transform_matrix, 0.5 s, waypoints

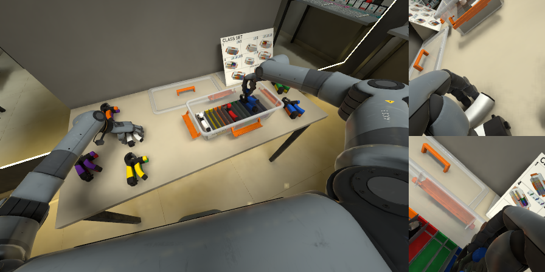R 704 -384 139, -5 0 -100, 96 27 -4, 14, tips 17 30 124, 25 59 125, 6 62 124, -13 42 57. L 599 278 24, 2 2 -100, -40 92 1, 74, tips 17 -3 124, 28 -91 125, 6 -95 125, -13 -40 67. Base. Camera 120 -15 656, 55 -11 -83, -20 -98 0
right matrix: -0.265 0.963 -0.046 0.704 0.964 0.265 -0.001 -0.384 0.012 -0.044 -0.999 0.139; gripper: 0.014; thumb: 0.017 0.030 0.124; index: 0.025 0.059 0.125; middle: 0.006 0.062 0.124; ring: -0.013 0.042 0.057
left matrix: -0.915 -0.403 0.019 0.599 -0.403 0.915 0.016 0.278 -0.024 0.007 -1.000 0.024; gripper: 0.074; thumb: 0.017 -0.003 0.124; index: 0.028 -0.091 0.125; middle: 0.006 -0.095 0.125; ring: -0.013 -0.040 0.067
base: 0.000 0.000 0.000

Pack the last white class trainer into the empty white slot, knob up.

right matrix: -0.315 0.944 0.098 0.692 0.949 0.313 0.031 -0.385 -0.002 0.103 -0.995 0.091; gripper: 0.000; thumb: 0.021 0.063 0.110; index: 0.023 0.040 0.117; middle: 0.006 0.047 0.117; ring: -0.013 0.041 0.057
left matrix: -0.918 -0.395 0.021 0.599 -0.395 0.919 0.016 0.278 -0.026 0.007 -1.000 0.023; gripper: 0.067; thumb: 0.016 -0.005 0.124; index: 0.028 -0.090 0.125; middle: 0.006 -0.085 0.125
